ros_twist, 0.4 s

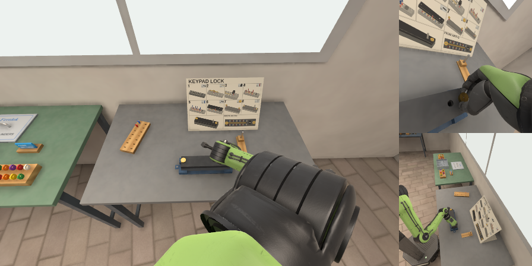R 287 -441 76, 0 1 -100, 1 -100 -1, 17, tips 14 30 124, 24 63 125, 6 62 124, -10 43 57. Base. Head -46 52. Camera 102 -54 787, 43 -45 -78, -72 -70 0

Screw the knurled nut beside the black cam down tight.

twist: {linear: {x: 0.000, y: 0.001, z: 0.001}, angular: {x: -0.07, y: -0.05, z: -1.13}}
gripper: {position: 0.017}
thumb: {thumb_x: -0.008, thumb_y: -0.021, thumb_z: 0.004}
index: {index_x: 0.003, index_y: 0.014, index_z: 0.002}
middle: {middle_x: 0.000, middle_y: 0.007, middle_z: 0.001}
ring: {ring_x: 0.000, ring_y: 0.000, ring_z: 0.000}
cmd_vel: {linear: {x: 0.000, y: 0.000}, angular: {z: 0.000}}
head: {pan: 0.00, tilt: 0.00}
